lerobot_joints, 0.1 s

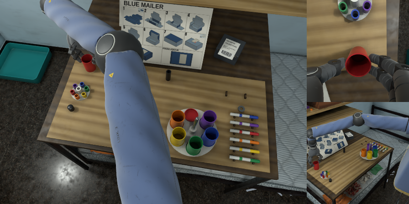R joints 91 -9 -118 41 -71 22 73, 969 129 865, 0 0 -100, 34 94 0, 48, tips 0 -36 177, 15 34 178, -15 34 178. Torso joints 738. Base. Camera 268 -207 1797, 44 1 -90, 0 -100 -1
{"j1.pos": 91.0, "j2.pos": -8.6, "j3.pos": -118.4, "j4.pos": 40.6, "j5.pos": -70.9, "j6.pos": 21.6, "j7.pos": 72.8, "grip.pos": 31, "thumb_x.pos": 0.0, "thumb_y.pos": -36.4, "thumb_z.pos": 176.6, "index_x.pos": 15.2, "index_y.pos": 33.7, "index_z.pos": 178.1, "middle_x.pos": -15.2, "middle_y.pos": 33.8, "middle_z.pos": 178.2, "t1.pos": 737.7, "forward.pos": 0.0, "left.pos": 0.0, "turn_left.pos": 0.0}

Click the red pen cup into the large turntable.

{"j1.pos": 91.0, "j2.pos": -8.6, "j3.pos": -118.4, "j4.pos": 40.6, "j5.pos": -70.9, "j6.pos": 21.6, "j7.pos": 72.8, "grip.pos": 21, "thumb_x.pos": 0.0, "thumb_y.pos": -17.4, "thumb_z.pos": 171.6, "index_x.pos": 15.2, "index_y.pos": 20.6, "index_z.pos": 175.1, "middle_x.pos": -15.2, "middle_y.pos": 19.8, "middle_z.pos": 175.2, "t1.pos": 737.7, "forward.pos": 0.0, "left.pos": 0.0, "turn_left.pos": 0.0}
